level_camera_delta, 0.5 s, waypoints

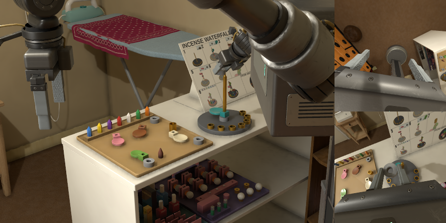R 175 667 1881, -38 69 61, 85 1 52, 37. L -220 387 907, 0 100 0, 2 0 100, 110. Camera 1688, -1 40 92, 100 3 0

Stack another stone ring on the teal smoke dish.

R521519539500500500490 L500500500500500500500
